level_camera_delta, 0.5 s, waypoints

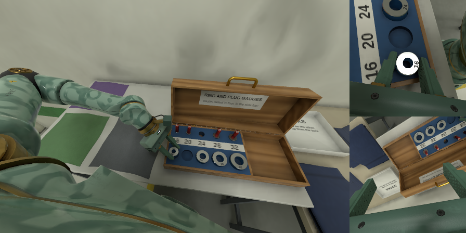R 269 -17 50, 4 99 12, -92 -1 39, 110. L -5 423 169, 59 74 -32, -48 0 -88, 36. Base. Head 23 52. Camera 483, 0 78 62, 100 0 0

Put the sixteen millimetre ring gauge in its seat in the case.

R500500500 L500505500500500500490 E500501
